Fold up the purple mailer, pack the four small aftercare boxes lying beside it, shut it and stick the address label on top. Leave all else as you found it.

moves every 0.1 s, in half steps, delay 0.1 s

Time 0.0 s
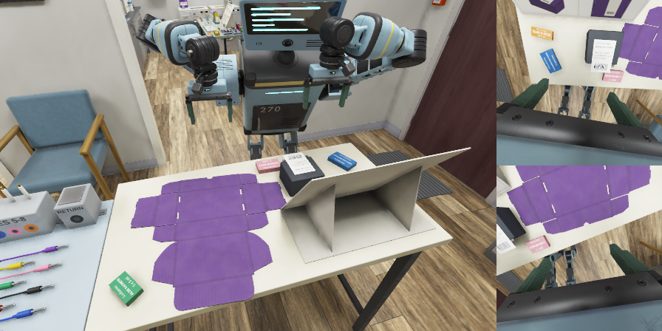C538 R467596430499600501400499492110e416540488 L558587437500600500400500492110e628552464

hold
B500499500
B500497500
B499494501
B498490501
B498486501
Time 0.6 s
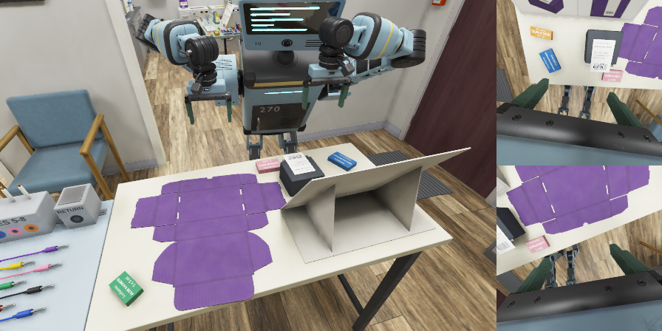C538 R466596429499600501400499492110e415540488 L557587437500600500400500492110e627552464

B498483502
B498481502
B497478502
B497476502
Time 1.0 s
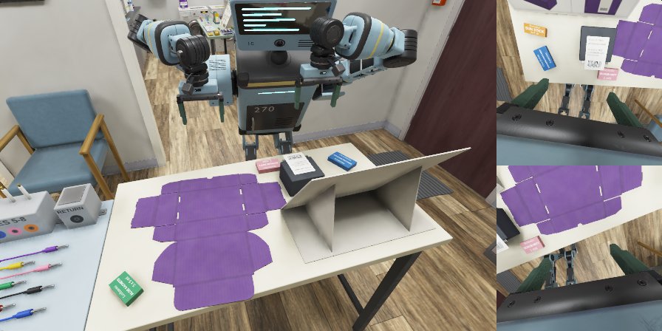C538 R459596429499600501400499491110e408540487 L550587437500600500400500492110e620552465

B496473503
B496470503
B496468504
B496467504
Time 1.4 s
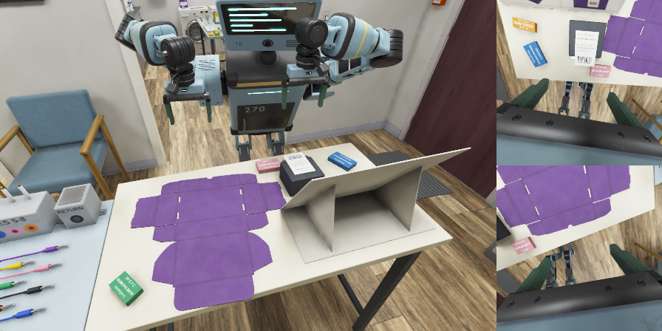C538 R448596430499600501400499491110e397540487 L539587438500600500400500491110e609552466

B495465504
B495464503
B495463503
B495463504
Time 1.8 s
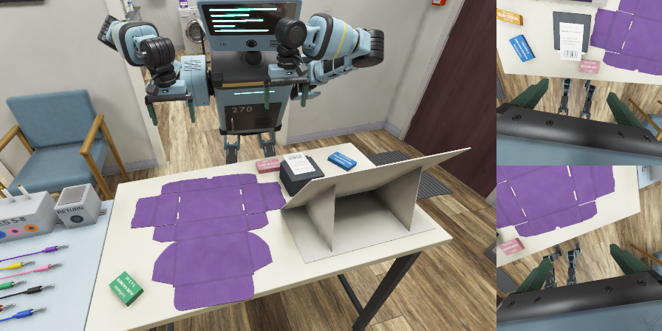C538 R434596429499600501401499489110e382540486 L525587439500600500401500490110e594552468

B495462504
B495461504
B495461504
B495462504
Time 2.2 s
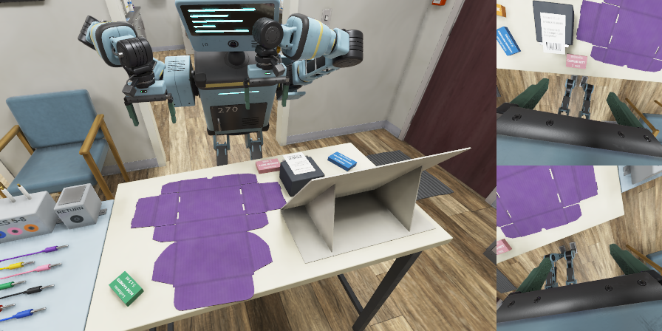C538 R420596429499600501401499488110e366540485 L511587440500600500401500489110e578552469

B495462504
B496463504
B496465504
B495466503
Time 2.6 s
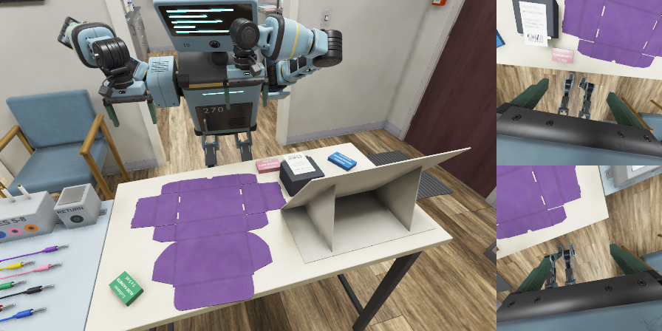C538 R405596429499600501401499487110e350540484 L495587440500600500401500488110e562552471

B495467503
B496469503
B497471503
B497474503
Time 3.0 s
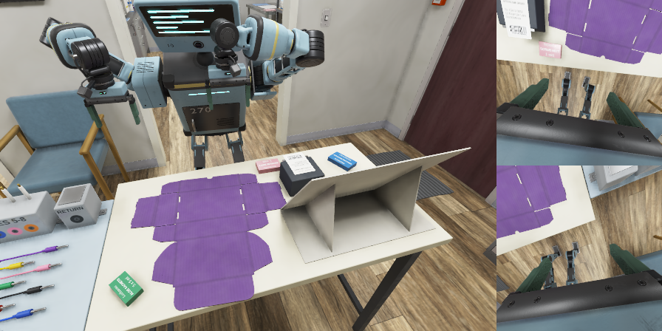C538 R389596428499600500401499486110e336540483 L479587441500600500401500486110e548552472

B497477503
B497480502
B497482501
B498485501
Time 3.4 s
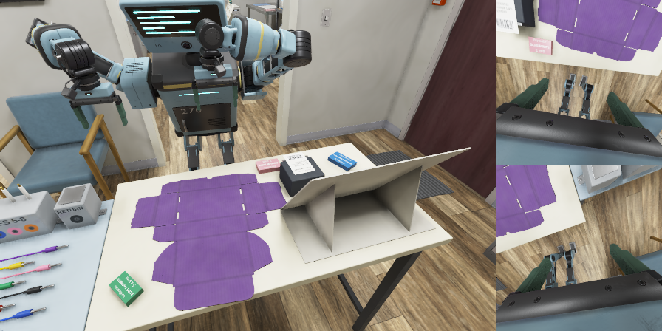C538 R379596427499600501401499485110e325540482 L470587441500600500401500486110e538552472

B499487502
B499491501
B499495501
B499498500
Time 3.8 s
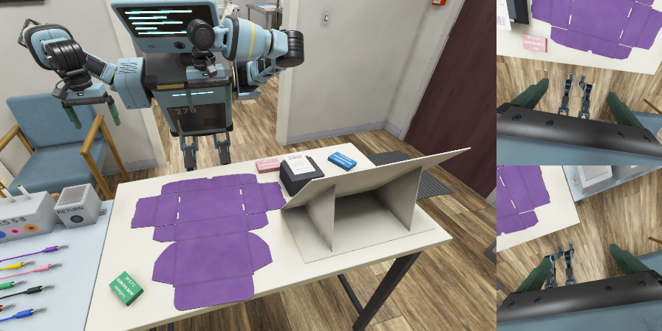C538 R374596427499600501401499485110e320540481 L464587440500600500401500485110e532552472

hold
hold
hold
hold
R498500501
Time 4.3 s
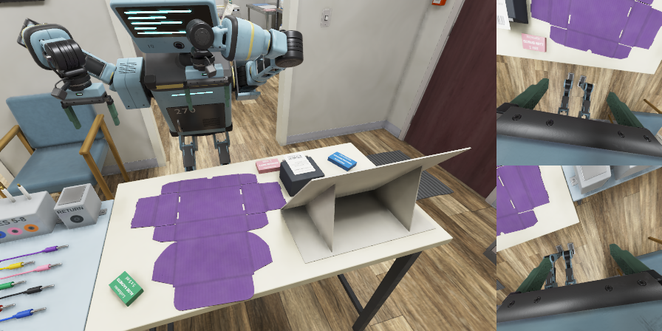C538 R374596427499600501401499485110e319540481 L464587441500600500401500485110e532552473

R492500502500502500500
R484500503502504499500
R478500504501508497500
R469500505501510497500
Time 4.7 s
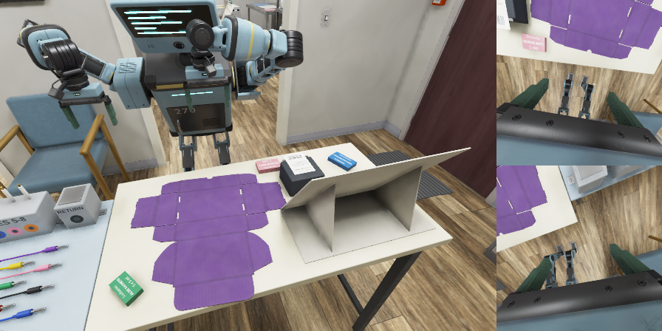C538 R371596427500600501401500487110e318541482 L464587441500600500401500485110e532552473

R463502511503512496500e475514523
R456504514505514496500e471518527
R450508516504514494500e465524529
R449512519504516494500
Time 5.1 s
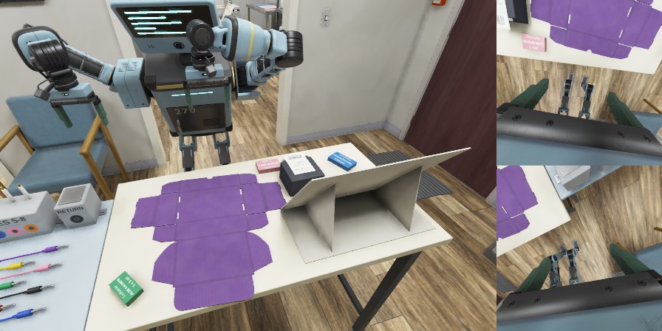C538 R364596429503600503400503496110e312544487 L464587441500600500401500485110e532552473

R448516522507518492500
R450520525509516491500e459544530
R451526527510516489500e460550532
R457532531511516486500e459560530
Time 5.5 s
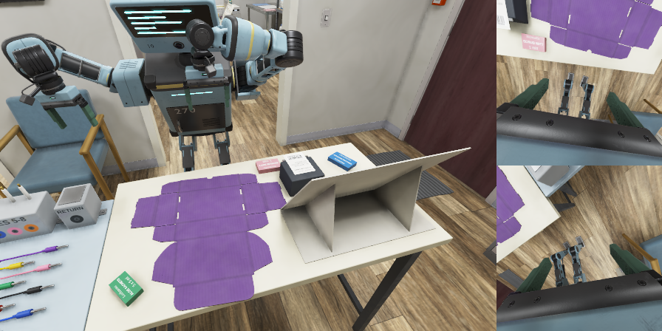C538 R353600434509599507401509508110e303553493 L464587441500600500401500485110e532552473

R464538532513512485500e461568525
R474544530513510485500e466574516
R485548529515508484500e469580510
R494550525515506484500e475586503
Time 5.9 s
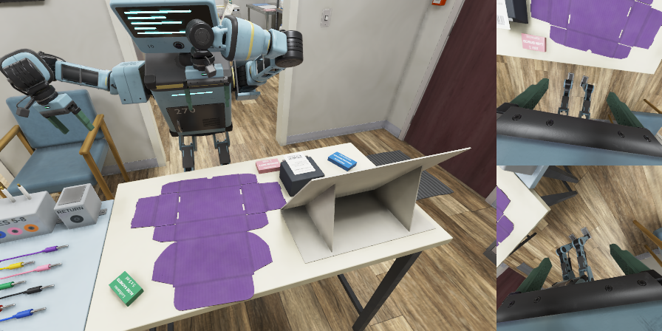C538 R345609442523596515404520521110e295568499 L464587441500600500401500485110e532552473

R506550517512502483500
R518548511512500483500e490580487
R529542504508498485500e495572476
R536536497507496486500e502574471
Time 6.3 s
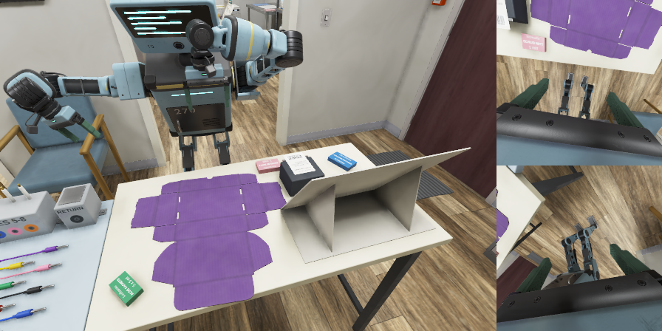C538 R347620445536590523408530524110e290587498 L464587441500600500401500485110e532552473

R544530486504496485500e508568461
R550526479501496488500e515560456
R556520474498496490500e519552451
R560514472498496490500e524538447
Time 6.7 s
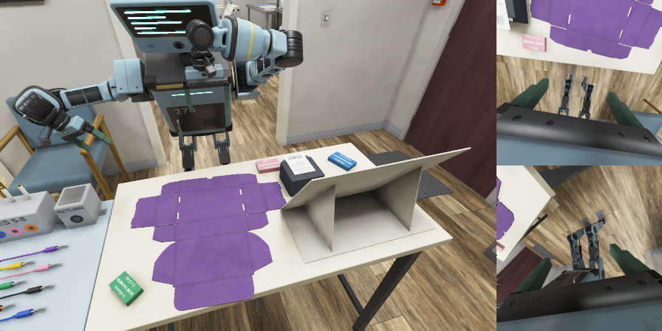C538 R357626442543586526410539522110e292602490 L464587441500600500401500485110e532552473

R564508472497494493500e526530446
R569502472496492495500e531522439
R571500473495492498500e535514437
R572498475494492501500e536504439
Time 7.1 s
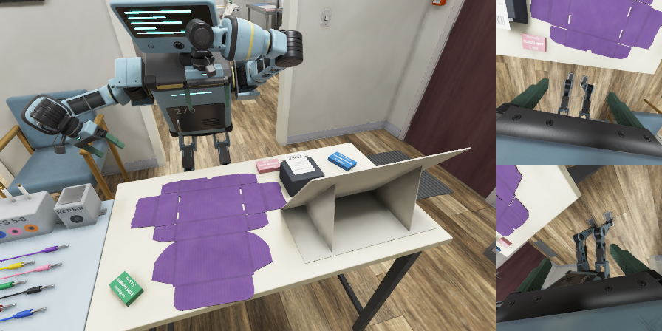C538 R372628436546585527411543516110e298609477 L464587441500600500401500485110e532552473

R572494480492490502500e538494440
R571490482491488504500e544488438
R568488486492490506500e544482442
R565488488491490509500e542476447
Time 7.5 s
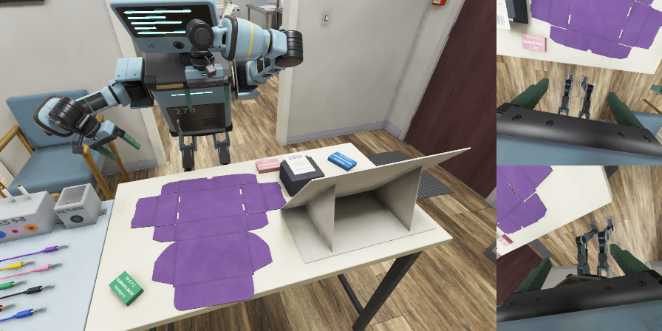C538 R386627432542587525410542508110e307608463 L464587441500600500401500485110e532552473

R559488490489490510500e542468452
R556488492489490510500e541464456
R552488493487492510500e541462461
R548490495488494512500e538458467
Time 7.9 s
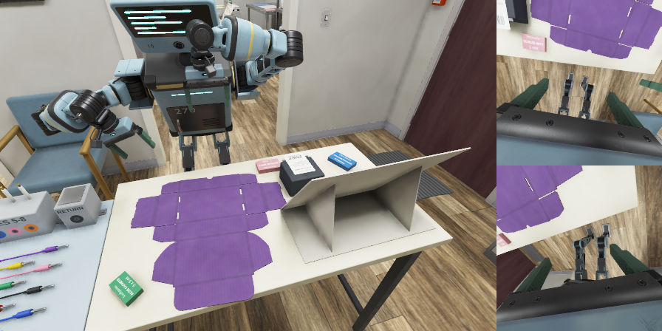C538 R400624429533592521406534497110e317602452 L464587441500600500401500485110e532552473

R540490497488494512500e537458472
R535490495487494510500e536458477
R531492496487496510500e531462481
R527490496488496512500e530460484
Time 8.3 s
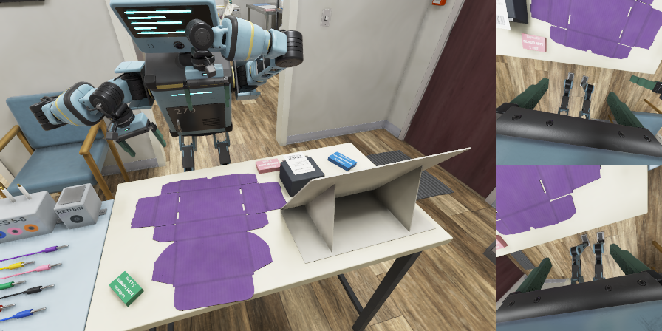C538 R408622428525596514404526490110e326592446 L464587441500600500401500485110e532552473

R522492496490496511500e528464485
R520492495491498509500e524468491
R514496498492500506500e519478493
R510496498492500506500e514480496
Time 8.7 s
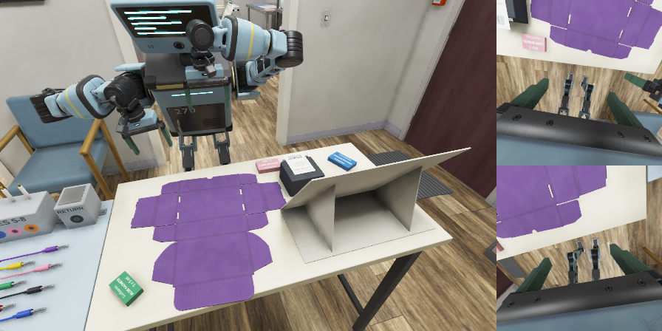C538 R414620427516599506402516486110e332584442 L464587441500600500401500485110e532552473

R508496498494498505500e512482497
R508498498497498504500e510486498
R504500498499500503500
hold
